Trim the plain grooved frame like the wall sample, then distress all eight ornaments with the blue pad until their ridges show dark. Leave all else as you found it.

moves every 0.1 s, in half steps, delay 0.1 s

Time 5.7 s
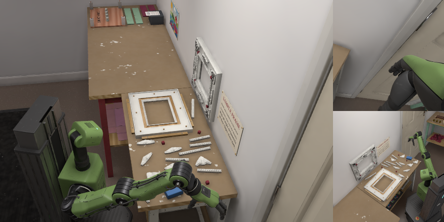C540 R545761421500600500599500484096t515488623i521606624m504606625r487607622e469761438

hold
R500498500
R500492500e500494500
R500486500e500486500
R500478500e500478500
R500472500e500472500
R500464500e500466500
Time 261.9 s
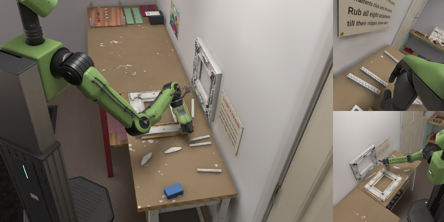C540 R536776542520598500536493407010t518529606i518565608m507544574r490540566e472732507

hold
hold
R515524513495506513500
R536542506492514526500
R544552504495516534500
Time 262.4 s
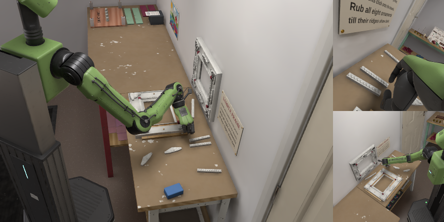C540 R539780542511599497532493406010t518529606i518565608m507544574r490540566e473732513

R535544499498514531500
R517524498500508521500
hold
hold
hold
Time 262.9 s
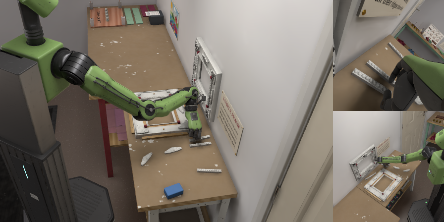C540 R544786542495600496527497404010t518529606i518565608m507544574r490540566e477727525

R495498497
hold
hold
R494494494
R495494493498502499500
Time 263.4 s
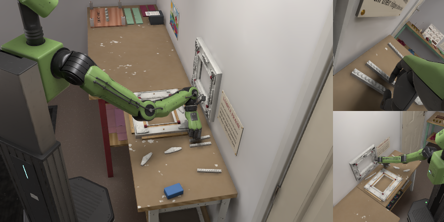C540 R544786541495600495527497404010t518529606i518565608m507544574r490540566e477727524

hold
R495496497
hold
hold
R496504503501492494500
R497510505504488489500
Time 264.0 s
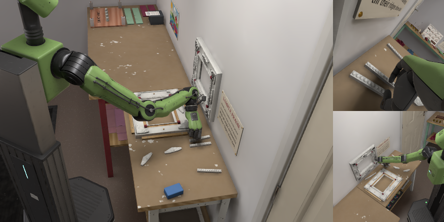C540 R544786541498600496529497404010t518529606i518565608m507544574r490540566e477728523

R496516503503490490500
R496518503502496497500
R496518503502500501500
R496516503
R497512501
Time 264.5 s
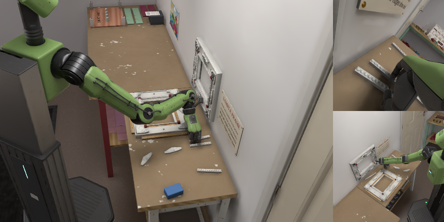C540 R545790542500600498531498405010t518529606i518565608m507544574r490540566e475730522

R496510500501500498500
R495506504
R493506505502500501500
R494504506
R494502506
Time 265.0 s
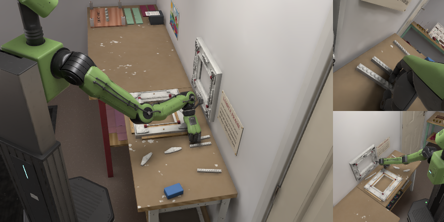C540 R544793542500600499531499405010t518529606i518564608m507544574r490540566e475730523

R495502504501500498500t500503499i500497499r500500499
Rt500505498i500495498m500500497r500500497
R496500500t501507498i501494498
Rt500499501i500501501m500500501r500500501
hold
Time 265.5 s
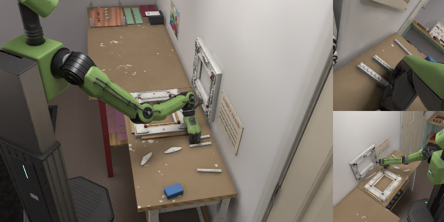C540 R544793543500600500531500405003t518534605i518561607m507543571r490540564e475730523

hold
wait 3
R495496502
hold
hold
hold
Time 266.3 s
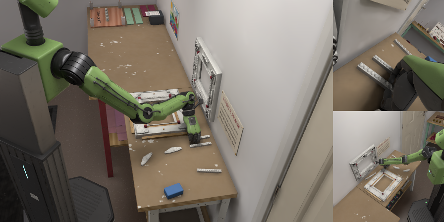C540 R544793543500600500531500405008t518531606i518563608m507543574r490540566e475730523

R496500500
Rt500504500i500496500
R496500500t500505500i500495500
Ri501495500
Rt500501500i500499500
Rt500500499i500498498m500500499r500500499
Rt501502498i501495497m500500497r500500497
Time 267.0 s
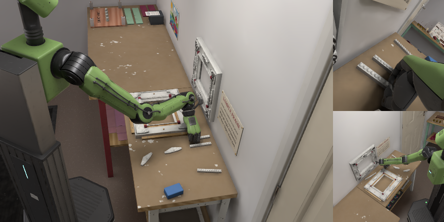C540 R544793543500600500531500405003t518533606i518560608m507543574r490540566e475730523

Rt500504497i501494497
Rm500500497r500500497
Rt500506498i501494498m500500497r500500497
Rm500500497
Rm500500497r500500497
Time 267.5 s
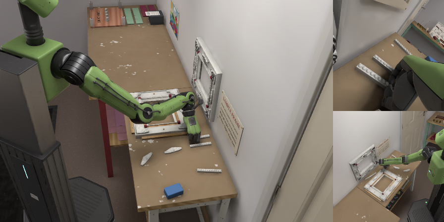C540 R544793543500600500531500405003t518534606i518558608m507544569r490540561e475730523

Rt501506497m500500497r500501497
R495490502498498499500
R495480502497496501500m500500497r500501497
R496466503496494500500
R497454505496490500500
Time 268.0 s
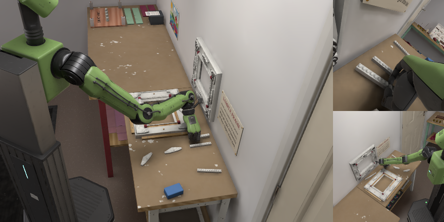C540 R544790543500600498534499406002t518534606i518559608m507544565r490541557e475730521

R497444514497482498500i501494497m500501498r500501499
R495440520497478498500
R495460518
R498484512498494499500
hold
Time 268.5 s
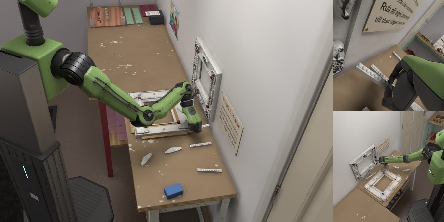C540 R543779545501600496545496411003t518534606i518559608m507545563r490542556e476729517

R501502507500500500500
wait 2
R498502508
hold
B499500495
B497500484
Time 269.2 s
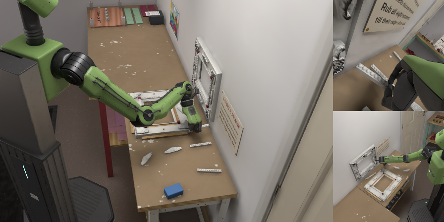C540 R543779545501600496545496411003t518534606i518559608m507545563r490542556e476729517

B495500471
R499500502 B495500467
B496500478
R500502509
hold
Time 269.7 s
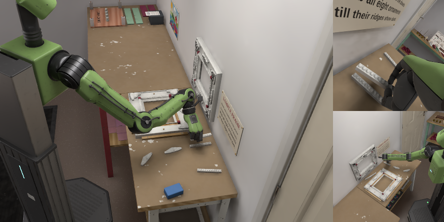C540 R544779528501600496537496407003t518534606i518559608m507545563r490542556e474729506

hold
hold
hold
hold
hold
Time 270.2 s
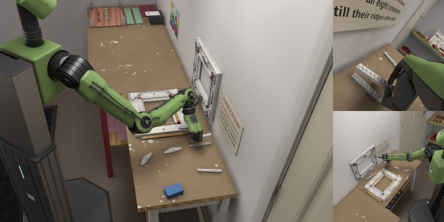C540 R544779529501600496538496408003t518534606i518559608m507545563r490542556e474729507

R496492522500490500500
R495482535502480501500
R493478548503472499500
R493482554504466500500
R492490560504462502500
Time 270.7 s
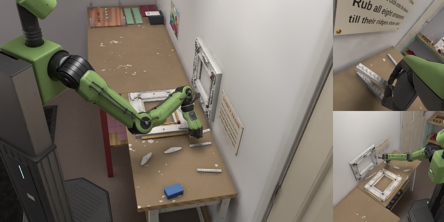C540 R543775535501600498551498414003t518534606i518559608m507545563r490542556e473730505

R492496565504462502500
R489500566504462502500
R488502565502462501500
R485504566503462499500
R484506568503462499500
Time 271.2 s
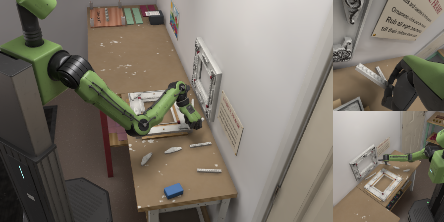C540 R540773546500600501577501437003t518534606i518559608m507545563r490542556e471733505

R481508569501464498500
R477510569500462500500
R472512569498462499500
R472512571499462497500
R470512570499464497500
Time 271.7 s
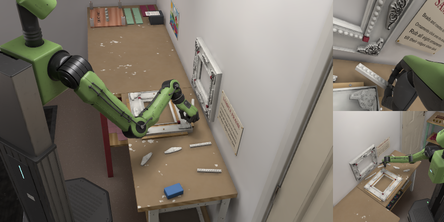C540 R536773557499600502594502466003t518534606i518559608m507545563r490542556e467736505

R465514570499464497500
R462516568497462497500
R462518568498462495500
R459518569498464495500
R456520570498464495500
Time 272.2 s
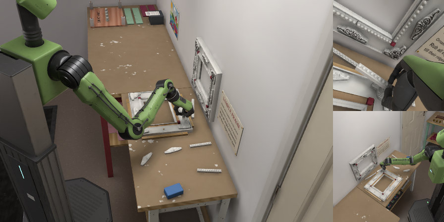C540 R529774569501600501600499503003t518534606i518559608m507545563r490542556e463739506

R460522563498470495500
R464526554497476497500
R472522542497486497500
hold
hold
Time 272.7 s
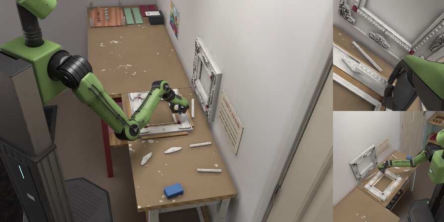C540 R526776575503600500598497522003t518534606i518559608m507545563r490542556e460742508

hold
R477544540503502503500
R475570550504500506500
R474562545502500505500
R478530534
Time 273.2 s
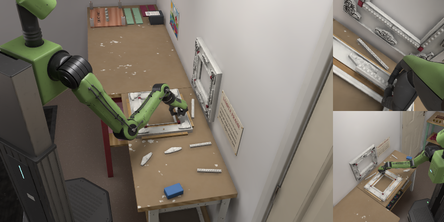C540 R525784578499600502598500522003t518534606i518559608m507545563r490542556e458743511

hold
hold
R479516526
R481522527499500497500
R482526525498500499500
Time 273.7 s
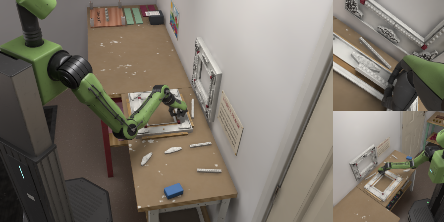C540 R525785578499600502597501522003t518534606i518559608m507545563r490542556e457743511

R480526524
R479524526
R480522524
R483516517
R482514509500502496500
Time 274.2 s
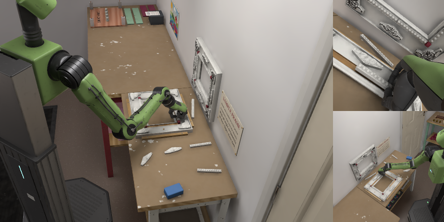C540 R525788578498600502597501522003t518534606i518559608m507545563r490542556e457744511

R483514512500500496500
R480516519
R480516524
R477516525
R476516524498502499500
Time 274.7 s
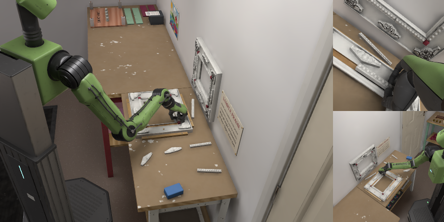C540 R525788576500600502597500523003t518534606i518559608m507545563r490542556e457744509

hold
R480514524
hold
hold
Rt501504498i501495497r500501500
Rt500501499i500498499r500501500
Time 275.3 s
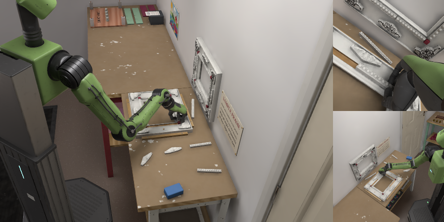C540 R524789576499600502597501523003t518534606i518559608m507545563r490543556e457744509

R480510524t500499500i500501500r500499500
Rt500498500i500502500r500499500
Rt500496501i500503500
R480510524t500496501i500503500
R479506526t500498500i500503500m500500502r500500502
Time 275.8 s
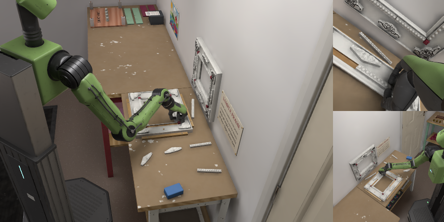C540 R524788576499600502597500522008t518530607i518562608m507545563r490542556e457744509

R479500526t499505500i500495500m499499511r500498510
R481498527499500497500
R481498527t500505500
R478504538t500503500i501494500
R476508551499498502500i501494500
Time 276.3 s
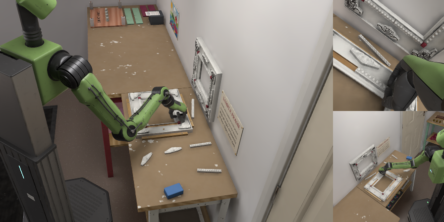C540 R524785577500600502597500523000t517535607i518557608m506543574r490540566e457743509

R474512561498498504500m500500501
R475514559501498503500t500502500i500496499
R476514546t500503499i500498499
R478516534t500504499
R478524527t500505500
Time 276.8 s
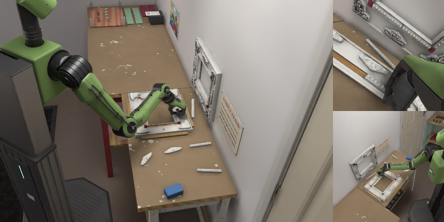C540 R523786583497600503597503525000t517538606i519552608m506543574r490540566e456744515

R479530526498500499500
R479526526t501500500
Rt501501499i501497499m500500499r500500499
R480526524t501503498i501494498m500500497r500500497
R478524523498502499500t501505498i501494498
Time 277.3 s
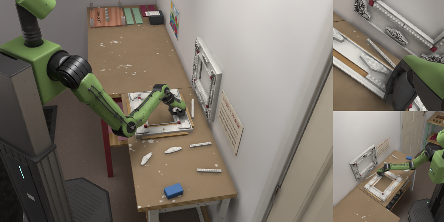C540 R523787583496600503597503525000t517540605i520551606m506543573r490540565e456744516

Rm500500497r500500497
Rm500500497r500500497
R478520523
R480504524498504499500t501501499i500500499m500500499r500500499
R481484522501508498500t501494501i499508501m500500502r500500503
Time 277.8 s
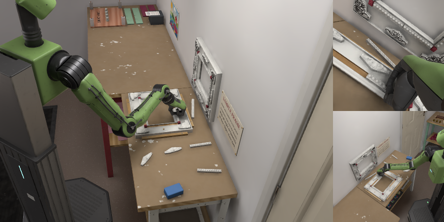C540 R523787583496600503597503524000t517540605i520551607m506543569r490540561e456744516

R489462515502514496500t500489502i498514501m500500505r500500505
R497454503502522496500t500489502i498513501
R506462487499530497500m500500502
R510478478498536499500t500497499m500500501
R511492472497538501500t500499499
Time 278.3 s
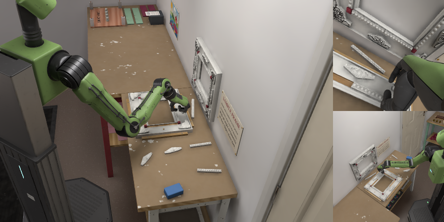C540 R527775576498600505600502504011t517529607i518565608m506543574r490540566e462741512

R510500474498538499500
R510502474498538499500
R512504475499538497500
R512506475499536497500
R512506475499536497500
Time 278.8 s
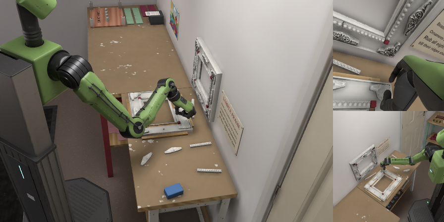C540 R533773563499600506596503472011t517528606i518565608m506543574r490540566e466737506

R512506475499538497500
R510506474500538496500
R510508474498536495500
R510508474498536495500
R508508473498536495500
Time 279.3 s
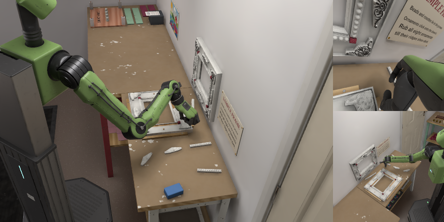C540 R537773550504600507582501442011t517528606i518565608m506543574r490540566e469734502

R507508475498536495500
R508510473498538495500
R507510475498538495500
R508508473499536493500
R509508471497536492500
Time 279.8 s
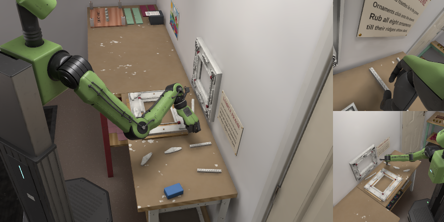C540 R540773538510599504559497419011t517528606i518565608m506543574r490540566e471732500

R510510469497536492500
R510512469497536492500
R511516467498534490500
R512518466498534490500
R505524474499530493500
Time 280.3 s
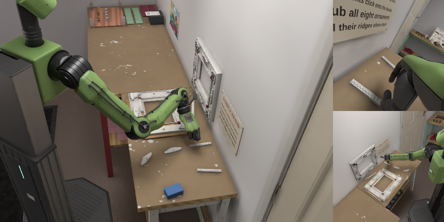C540 R543777525518598497527492404011t517528606i518565608m506543574r490540566e472730499

R497528488500524496500
R494522499
R497510505500504500500
hold
hold
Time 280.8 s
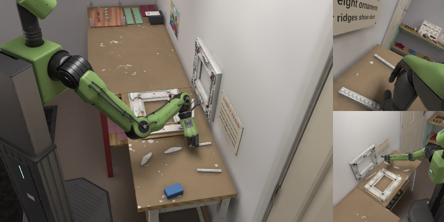C540 R543780524519598496519493402011t517528606i518565608m506543574r490540566e472731500

hold
hold
hold
R499504511
R501504512
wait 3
B499500502
B494500512
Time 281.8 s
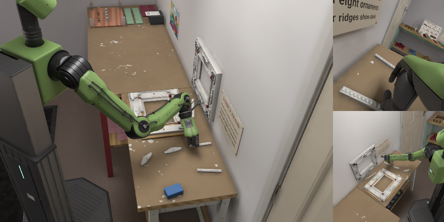C540 R543780524519598497520493402011t517528606i518565608m506543574r490540566e472731501

B487500524
R498500510 B484500530
B489500520
R498502508
hold
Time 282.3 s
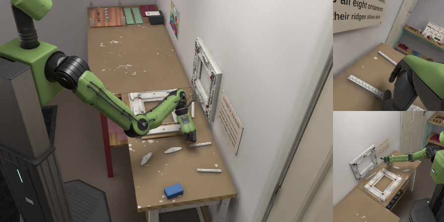C540 R539779531519598498526493404011t517528606i518565608m506543574r490540566e470731503

R503506511
hold
hold
hold
hold
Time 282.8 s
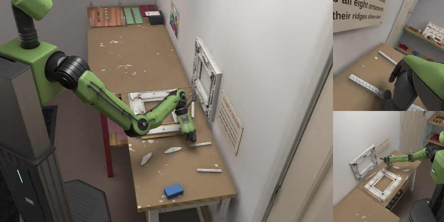C540 R540780531519598498526493404011t517528606i518565608m506543574r490540566e470731503

hold
hold
R508518507499504511500
R516532504497506521500
R520538504499508527500
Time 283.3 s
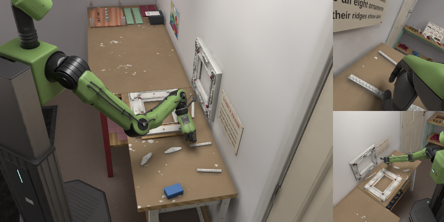C540 R541783531512599497524494403011t517528606i518565608m506543574r490540566e472730508

R516532500501506523500
R506518497501504514500
hold
R493496496500500500500
hold
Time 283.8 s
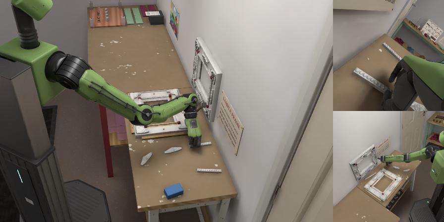C540 R544788531500600497522497402011t517528606i518565608m506543574r490540566e474727516

hold
hold
hold
R491506495
R492516493501498498500
R492518493
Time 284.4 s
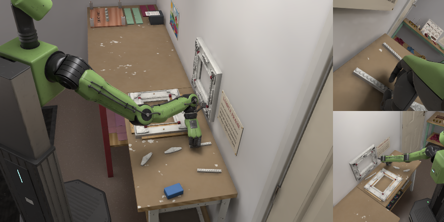C540 R544790531500600498522498402011t517528606i518565608m506543574r490540566e474727516

R493512496503500499500
R493508496
R492506498t500502500i500498500
Ri500498499
R491498495i500498500
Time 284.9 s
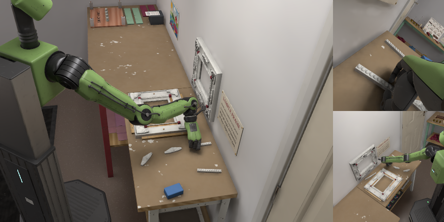C540 R544793531500600499522499402009t517530606i518564607m506543574r490540566e474727517

hold
R491496495
Rt500501499i500498499
Rt500501500i500499500
Ri500498499
Rt500500501i500500501
Rt500504500i500496500
Rt500504500
Rt500504500i501495500
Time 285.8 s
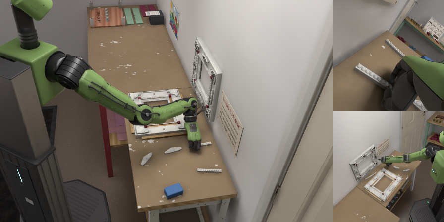C540 R544793530500600499522499402003t517533606i518561608m506543574r490540566e474727517

Rt500499500i500499500
Rt500500499i500498499m500500499
Rt501503497i501496497m500500497r500500497
Rt501506497i501495497
Rt501505498m500500497r500500497
Rt500506498i501494498m500500497r500500497
Rm500500497
